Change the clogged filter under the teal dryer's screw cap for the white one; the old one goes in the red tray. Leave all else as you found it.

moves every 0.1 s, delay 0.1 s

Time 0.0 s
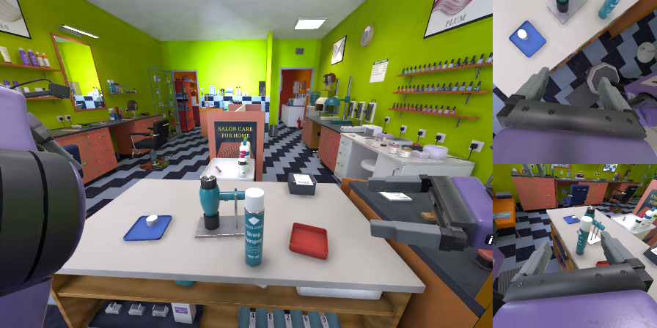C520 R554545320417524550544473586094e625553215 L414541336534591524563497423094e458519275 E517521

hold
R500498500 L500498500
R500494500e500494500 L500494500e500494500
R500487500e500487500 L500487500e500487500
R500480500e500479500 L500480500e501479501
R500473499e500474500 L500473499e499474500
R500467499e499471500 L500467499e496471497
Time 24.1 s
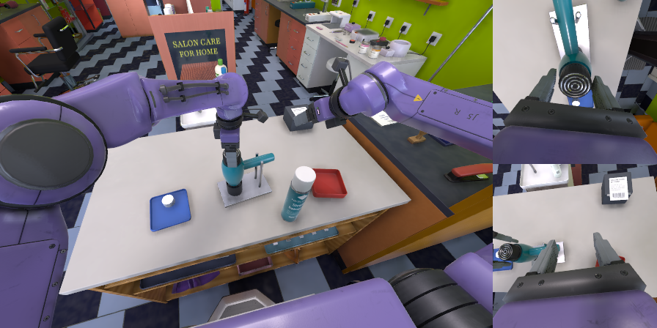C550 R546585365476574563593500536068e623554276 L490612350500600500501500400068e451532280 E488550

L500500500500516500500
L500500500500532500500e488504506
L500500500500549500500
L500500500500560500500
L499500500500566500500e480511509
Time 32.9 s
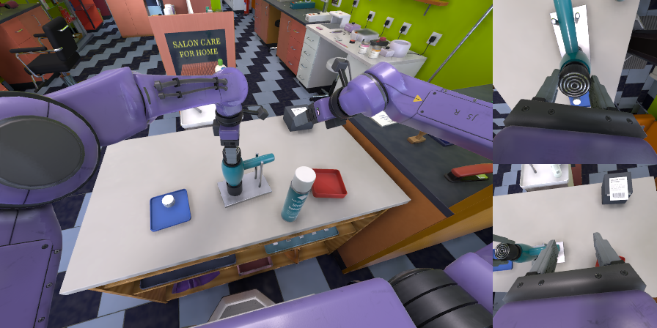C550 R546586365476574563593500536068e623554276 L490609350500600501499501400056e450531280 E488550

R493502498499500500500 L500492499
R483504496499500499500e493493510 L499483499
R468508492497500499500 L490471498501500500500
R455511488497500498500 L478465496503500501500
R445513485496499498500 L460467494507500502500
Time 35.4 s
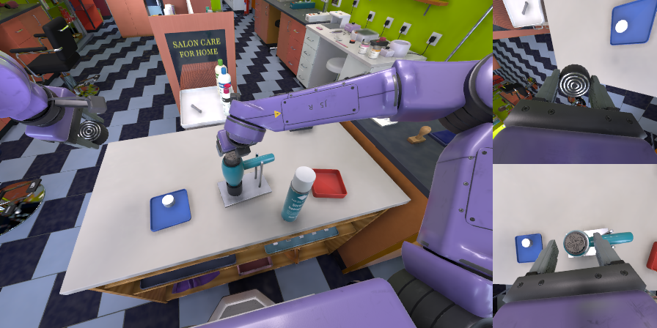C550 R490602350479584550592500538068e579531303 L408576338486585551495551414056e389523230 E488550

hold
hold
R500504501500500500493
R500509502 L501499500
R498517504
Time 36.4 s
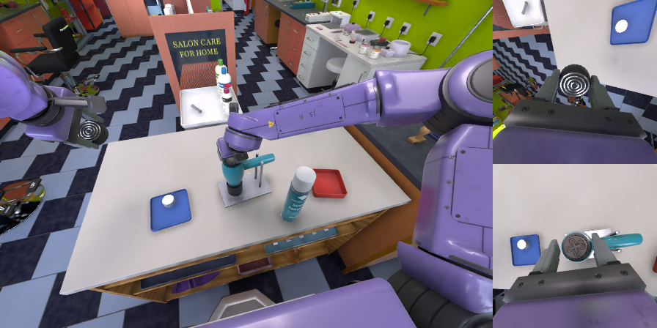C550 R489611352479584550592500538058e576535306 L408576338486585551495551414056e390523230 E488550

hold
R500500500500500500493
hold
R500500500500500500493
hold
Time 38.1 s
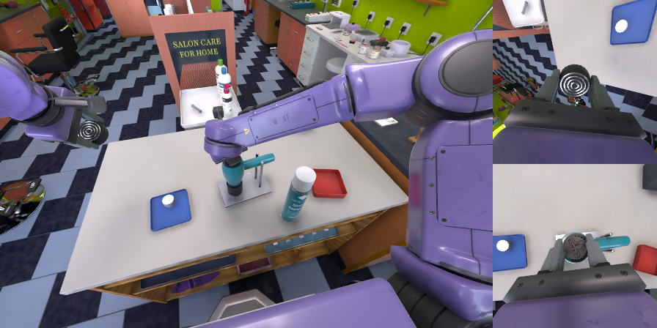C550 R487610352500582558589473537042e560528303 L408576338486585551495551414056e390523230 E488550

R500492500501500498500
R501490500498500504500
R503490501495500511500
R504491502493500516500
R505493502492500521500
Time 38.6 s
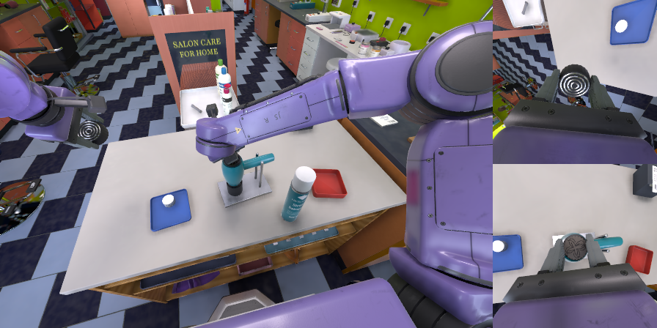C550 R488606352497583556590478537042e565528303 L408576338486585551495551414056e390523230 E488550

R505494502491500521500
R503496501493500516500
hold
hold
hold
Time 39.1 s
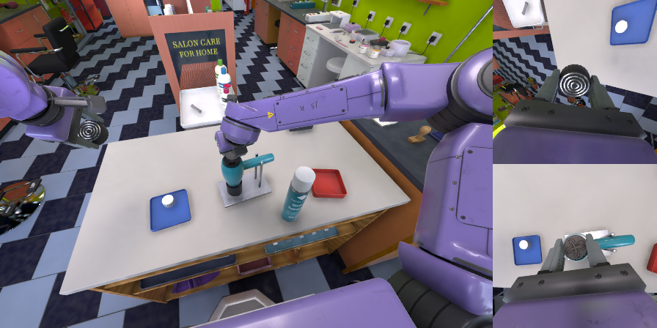C550 R488605352480585549592500538042e577533305 L408576338486585551495551414056e389523230 E488550

hold
hold
R509498501500501500500
R518497503500503500500
R534495505500506500500
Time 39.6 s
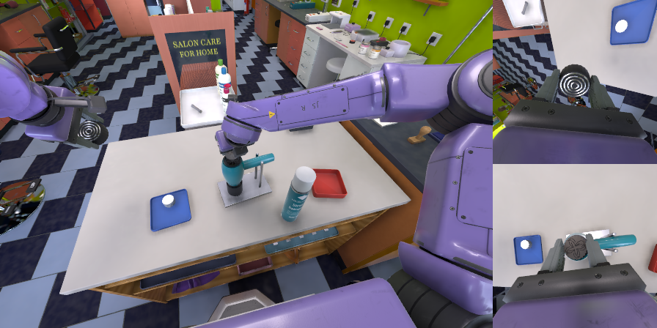C550 R490604353480585549593500538042e579533304 L408576338486585551495551414056e390523230 E488550

R547495508500509500500
R559496510500511500500
R565499511500512500500
R567501512500513500500
R568502512500513500500
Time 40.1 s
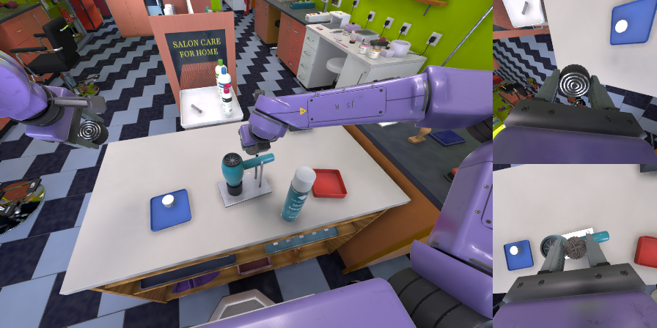C550 R510603356486585552597500526042e595535297 L408576338486585551495551414056e389523230 E488550

R568502512500513499500
R568502512500513499500
R568504511500514499500
R568507511500514499500
R567513510500515499500
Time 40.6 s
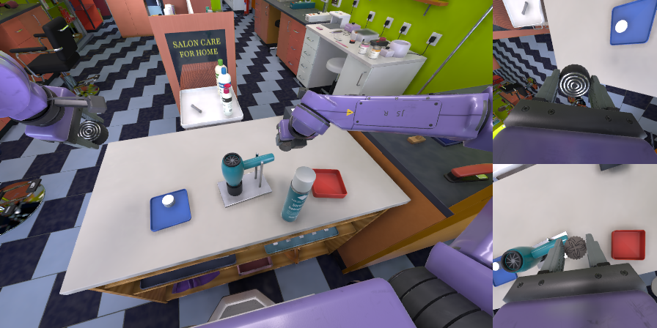C550 R541604361497585553600500506042e612543287 L408576338486585551495551414056e389523230 E488550

R566518508500515499500
R563526506500516499500
R560533504500516499500e525539482
R555541501500516499500
R550547499500516500500
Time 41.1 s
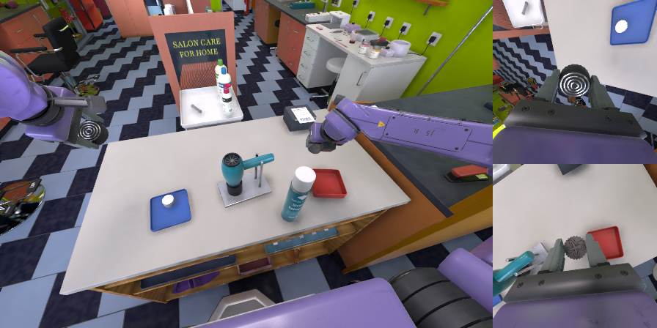C550 R564613364507585553599500486042e623557279 L408576338486585551495551414056e389523230 E488550

R544552496500515500500
R538555494500515499500
R532557492500514499500
R526554492500513499500
R518545493500510500500
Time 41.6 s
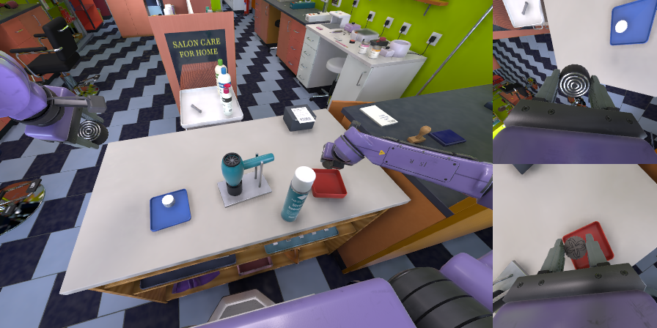C550 R580635362518585550594500466042e627569276 L408576338486585551495551414056e389523230 E488550

R513533495500507500500
R506519497
R503509498
hold
hold
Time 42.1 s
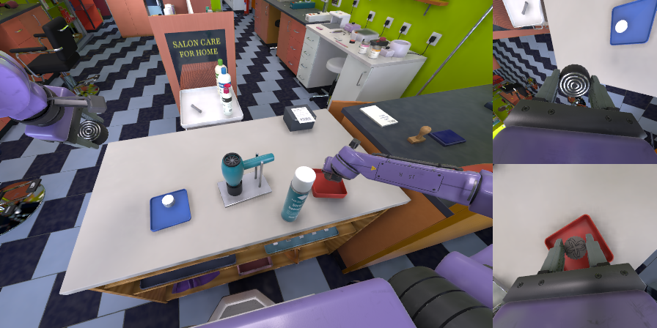C550 R585646360522585548591500459042e626569276 L408576338486585551495551414056e389523230 E488550

hold
R500505500
R500512500
R500522500
R500528500
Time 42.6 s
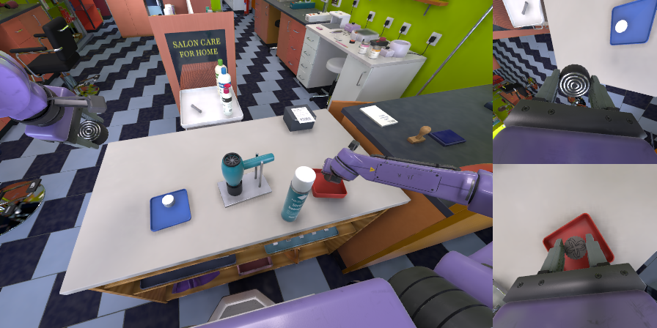C550 R585649360522585548591500459042e626568278 L408576338486585551495551414056e389523230 E488550

R500528500
R499523500
R499516500
R499512499
R500507499
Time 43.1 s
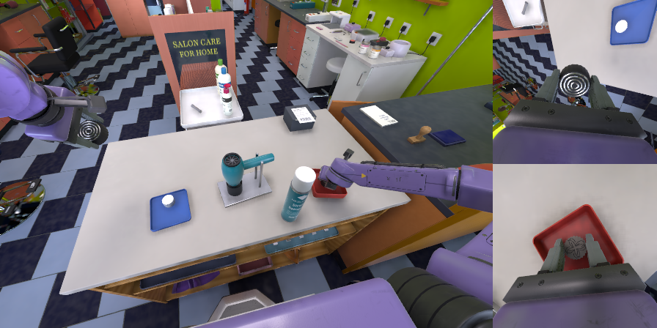C550 R585658360522585549591500459042e623567284 L408576338486585551495551414056e390523230 E488550

hold
hold
hold
R501502500499500500517
R501500500
R500498501500500500500
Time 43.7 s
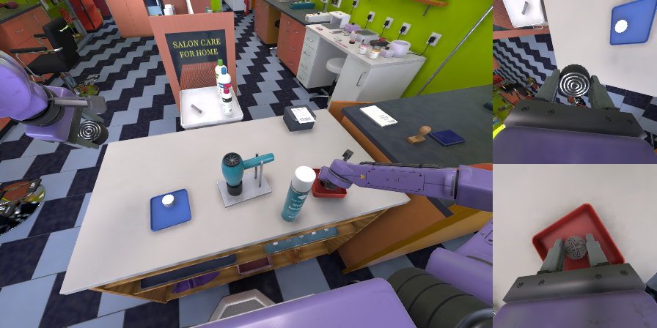C550 R585659360522585548591500459059e623567284 L408576338486585551495551414056e390523230 E488550

R500497500
hold
hold
hold
hold
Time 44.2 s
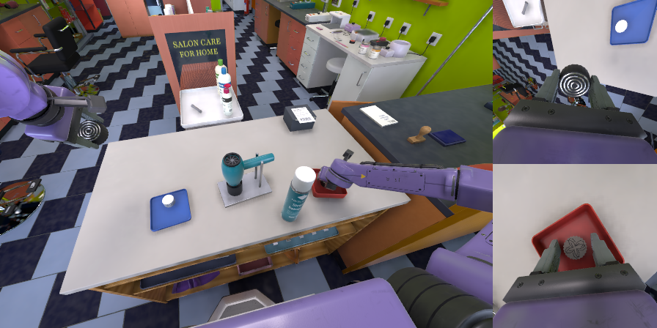C550 R585658360522585548591500459059e623567283 L408576338486585551495551414056e390523230 E488550

hold
hold
hold
R500491500
R499481500
R498465500500499500500
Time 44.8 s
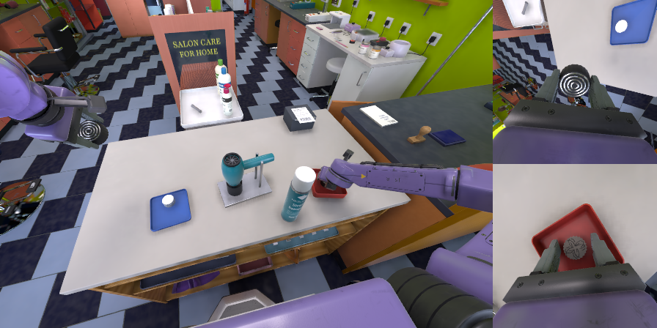C550 R585657360522585548591500459059e624567282 L408576338486585551495551414056e390523230 E488550

R495452499500498500510
R490442498500495500500
R484437497500493500500
R480436497501490500500e506515486
R478435498501490500500e504508493
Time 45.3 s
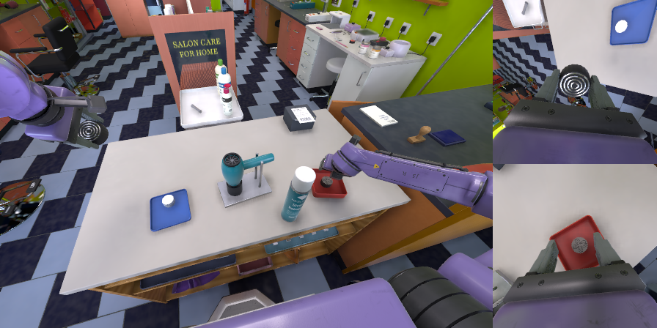C550 R581636360519585550593500464069e628571273 L408576338486585551495551414056e389523230 E488550

R476436498501489500500e500498499
R473437497500489500500e498487505
R466441495500488500500e494475510
R458446494500487500500
R450454493501487500500
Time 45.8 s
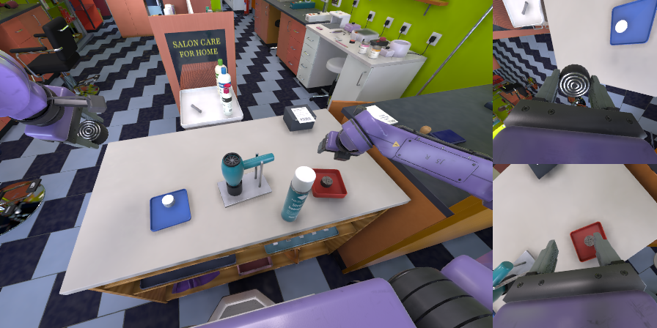C550 R570610358511584553598500479069e627566275 L408576338486585551495551414056e389523230 E488550

R444461492501486500500
R439469491501487500500
R435476491501487501500
R433483491500487501500
R431488490500487501500
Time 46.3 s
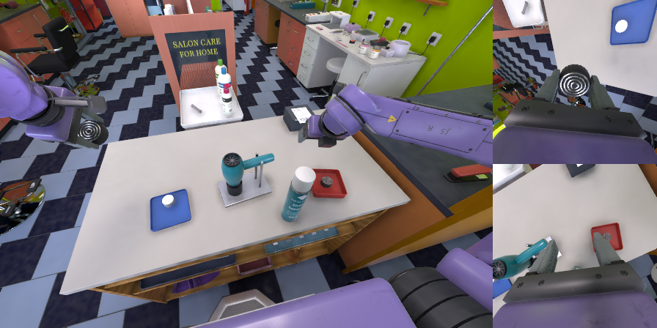C550 R546596355501583555600500498069e617548284 L408576338486585551495551414056e390523230 E488550

R431493490500488501500
R430496490501488501500
R430499490501489501500
R430500490501488501500
R430500489501489501500
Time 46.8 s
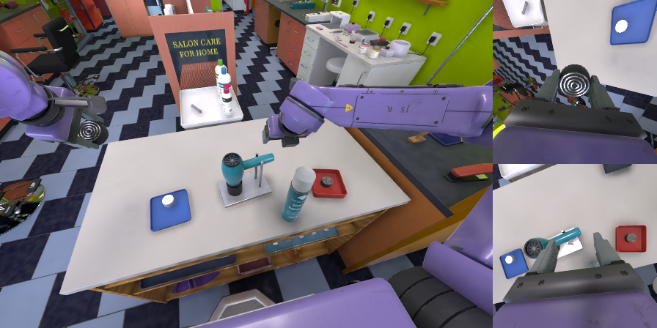C550 R518593351492583555599500514069e600536295 L408576338486585551495551414056e390523230 E488550

R430501489500488501500
R430503489500488501500
R430505490501488501500
R431510490501488501500
R432514490501488501500
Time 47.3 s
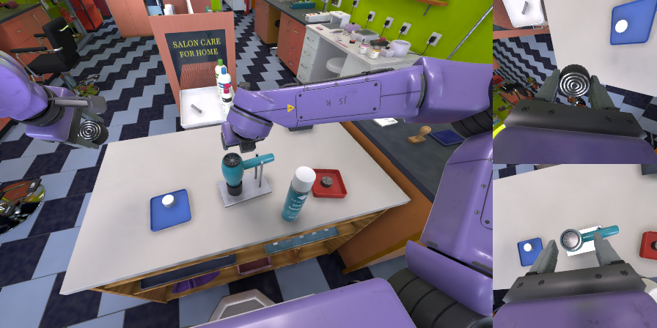C550 R490594346483583553595500530069e578533304 L408576338486585551495551414056e390523230 E488550

R433520490501488501500
R435525491501487501500
R438531492501487501500
R440535492501487502500
R444540492501487502500
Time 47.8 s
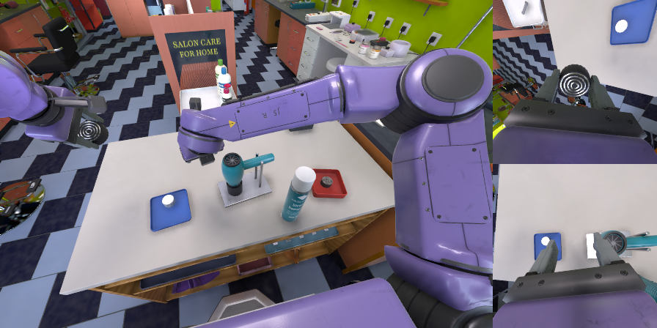C550 R463603342474582550588500547069e556538311 L408576338486585551495551414056e390523230 E488550

R448545492501487501500
R452550493501488501500
R456553494501488501500
R460556494501488501500
R463558495501488501500
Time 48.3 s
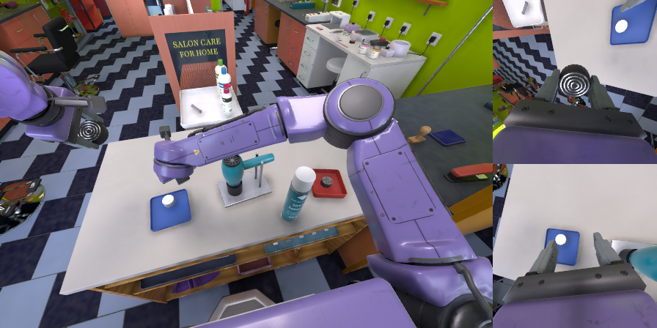C550 R442622339465582545579500561069e539551314 L408576338486585551495551414056e390523230 E488550

R466558495501489501500
R469555496501490501500
R476546497501492501500
R482534498501494501500
R491520499
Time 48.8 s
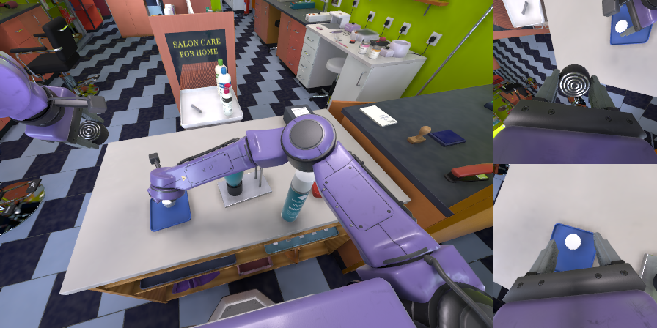C550 R429644337458581540569500572069e528566313 L408576338486585551495551414056e390523230 E488550

R496509500501498500500
hold
R501501501
hold
hold
hold
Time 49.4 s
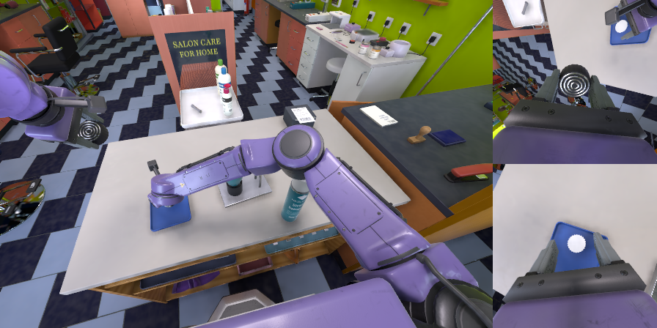C550 R427647337457581540567500574069e527568313 L408576338486585551495551414056e390523230 E488550

hold
hold
R501500501
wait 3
R499505500500500500492
R498511501
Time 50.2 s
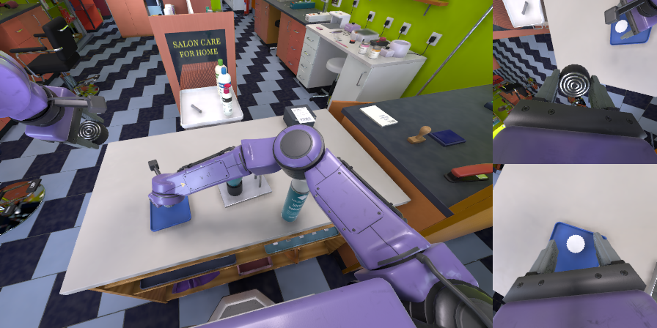C550 R427648337457581540568500574066e527568313 L408576338486585551495551414056e390523230 E488550

R497519502500500500493
R496523503
R496523503
R496519502500500501500
R498512502
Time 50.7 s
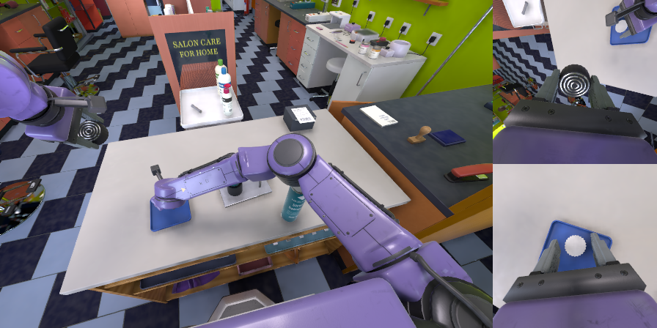C550 R425657338457581540568500574059e525574312 L408576338486585551495551414056e390523230 E488550

hold
hold
R500500500500500500492
hold
hold
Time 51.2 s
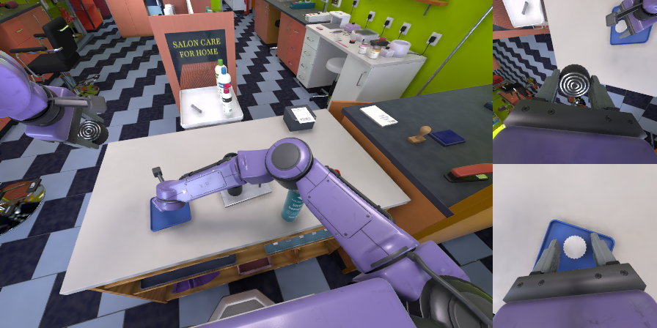C550 R425658338457581540568500574051e524576312 L408576338486585551495551414056e390523230 E488550

R500500499500500500492
hold
R501500499500500500492
hold
hold
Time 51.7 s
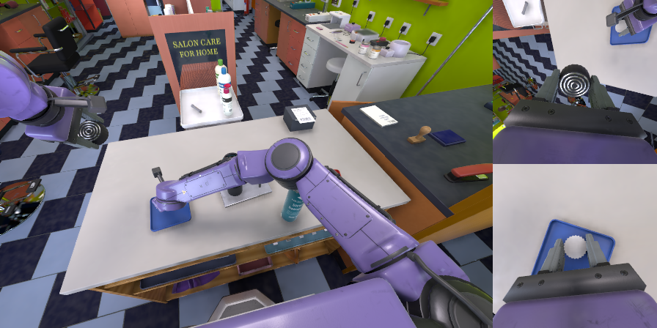C550 R425658338457581540568500574041e524576312 L408576338486585551495551414056e390523230 E488550

hold
R500499500500500500492
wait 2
R500500500
R500499500
R500492500
R501482500
R507467502
R515456504e519467507
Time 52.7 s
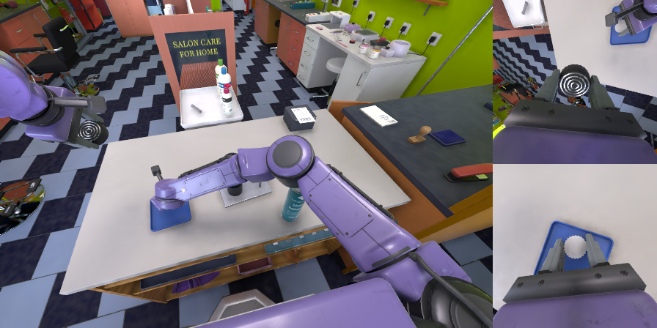C550 R426653338457581540568500574041e526572313 L408576338486585551495551414056e390523230 E488550

R526448506e530459509
R536448508
R543449509
R546450510
R547450510
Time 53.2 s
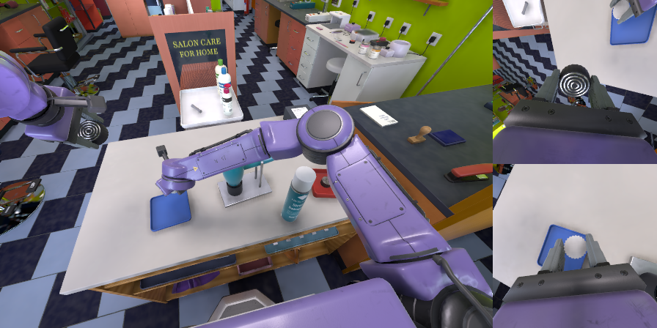C550 R439632341456581540568500574041e541556316 L408576338486585551495551414056e390523230 E488550

R547450510
R546449510
R546450510500501499500
R547451510
R549453510
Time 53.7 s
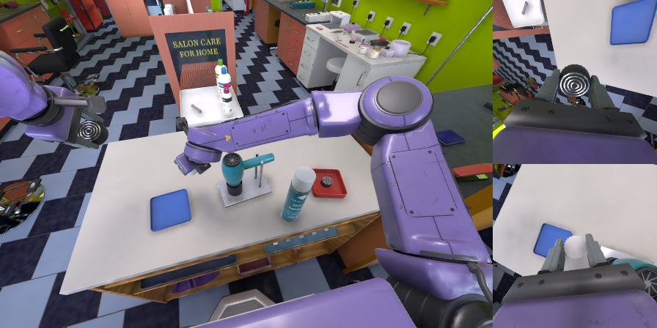C550 R458611345457581540568500573041e563545314 L408576338486585551495551414056e390523230 E488550

R553459512
R557469513
R559485513
R557501512499501500500
R544514510
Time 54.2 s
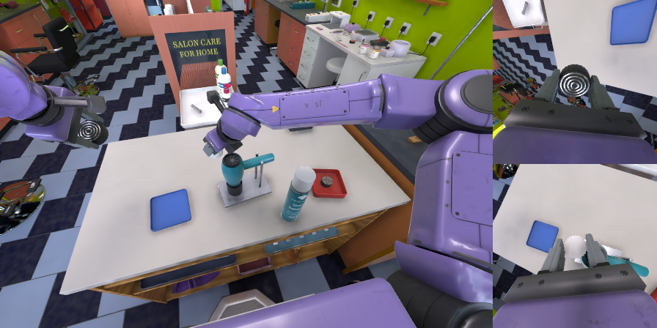C550 R481600350457581540568500573041e585543308 L408576338486585551495551414056e389523230 E488550

R528519507
R513516503
R504509501
hold
hold
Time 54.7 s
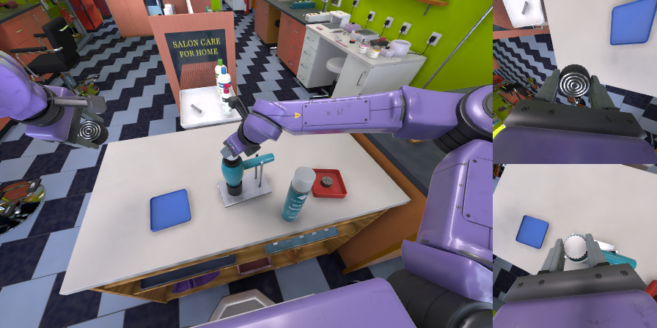C550 R488605352457581540569500573041e591546307 L408576338486585551495551414056e390523230 E488550

hold
hold
R500503500
R500506500
R500509500
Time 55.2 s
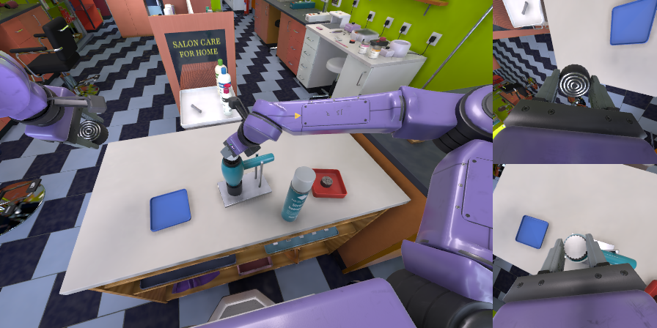C550 R488606352457581540569500573041e591546307 L408576338486585551495551414056e390523230 E488550

R500510500
R500510500
R500509499
R500509499
R500509500
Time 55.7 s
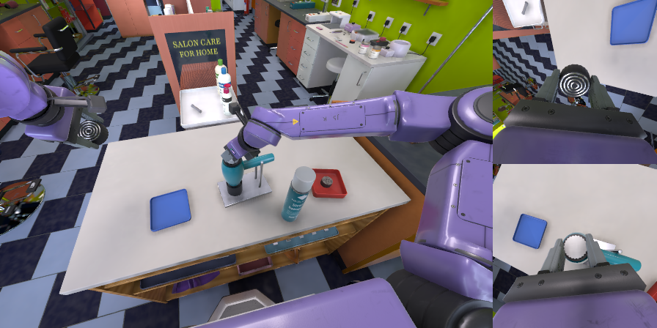C550 R488610352457581540569500573041e590547308 L408576338486585551495551414056e389523230 E488550

R500510500
R500510500
R501511500
hold
hold
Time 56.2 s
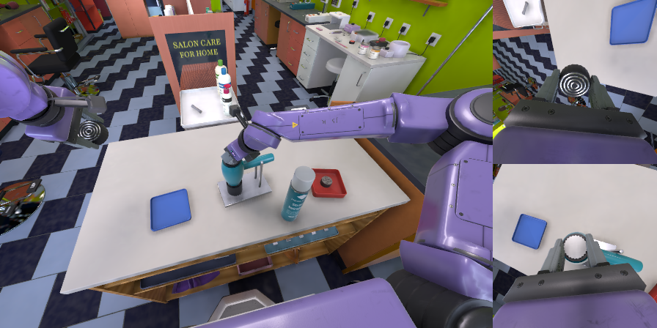C550 R488611352456580541569500573042e591548309 L408576338486585551495551414056e389523231 E488550

R500511501
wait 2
R500507501
R500502501
R500501501
R500500500
hold
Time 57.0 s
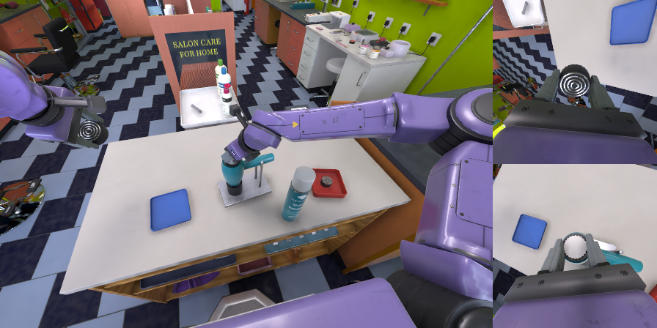C550 R488610352457581541569500573042e591547308 L408576338486585551495551414056e390523230 E488550

R501500500500500500518
hold
hold
hold
hold
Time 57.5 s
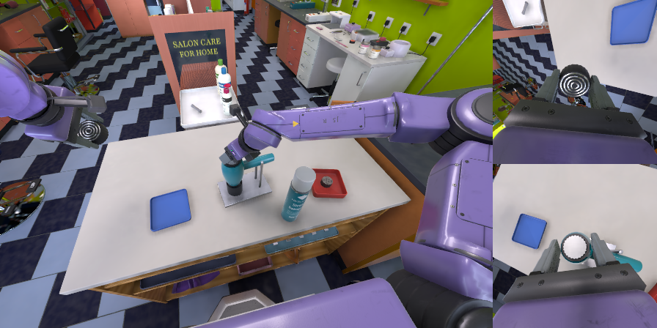C550 R488610352457581540569500573060e591548308 L408576338486585551495551414056e390523230 E488550

hold
hold
hold
R499499499
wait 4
R500493500 L508502501499500500500e500501506
R502485500499501500500 L518505503497500499500e501501514
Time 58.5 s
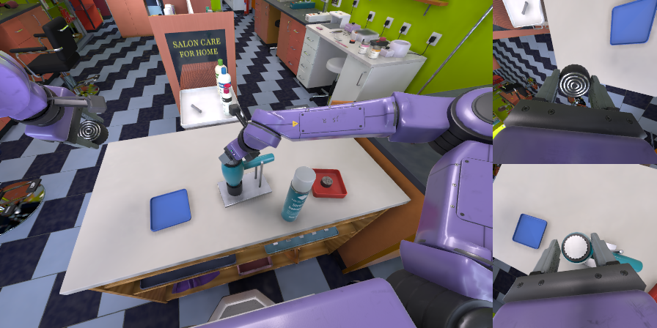C550 R488610352457581540569500573060e591547308 L408576338486585551495551414056e390523230 E488550

R511475501500502501500 L533510505494500498500e510496524
R523470502500504501500 L546513508491500497500e520490532
R539473503502505502500 L557516509489500497500e530486538
R552479504502505502500 L564517510488500497500e535486542
R560486505503505502500 L566518510488501497500e538490543
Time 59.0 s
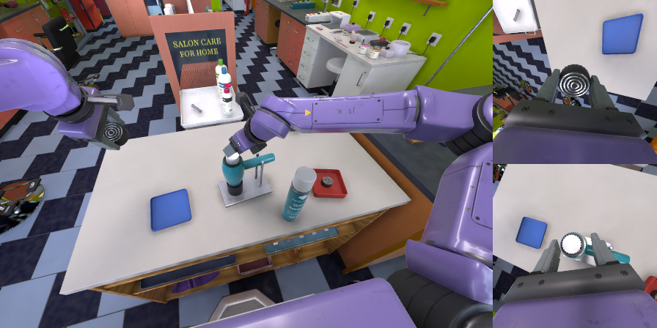C550 R496600352458580543572501570060e601546301 L424581340488590542497542409056e398519243 E488550

R563488505503506502500 L566519510488501496500e543492542
R563488505504506502500 L565519510488500496500e544496542
R562488505503506502500 L565519510488500496500
R562488505504506502500 L565518510488500496500
R562489505503506502500 L566518510489500496500e543512541
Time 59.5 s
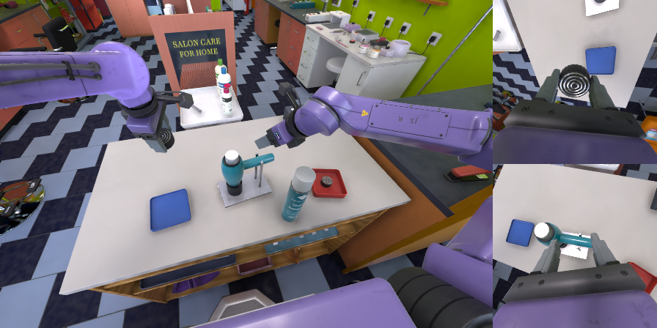C550 R521595354458576550577500564060e619557285 L450588344492597525499525403056e416517261 E488550

R560490505503506502500 L566518511489500496500e542517540
R555490505503505502500 L565518510488500496500e543522539
R545491504502504501500 L564518510488500496500e545526538
R533494503501504501500 L562518509489500496500e545530534
R519496502 L551521508491501496500
